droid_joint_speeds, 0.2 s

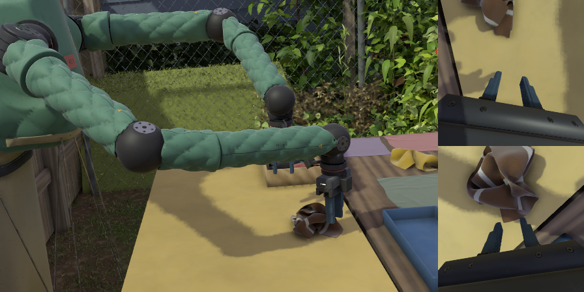R joints 60 42 -68 72 69 -84 -117, 914 -387 54, 0 0 -100, 59 81 0, 35. L joints 91 4 -113 79 95 -67 -22, 795 -190 128, 0 0 -100, -99 10 0, 38. Torso joints 786. Base. Camera 709 -1861 679, -6 96 -27, 100 4 -8

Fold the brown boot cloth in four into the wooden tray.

[-0.08, -0.02, 0.01, -0.03, -0.03, 0.12, 0.03, 0.68, 0.00, 0.00, 0.00, 0.00, 0.00, 0.00, 0.00, 0.66, 0.000, 0.000, 0.000, 0.00]
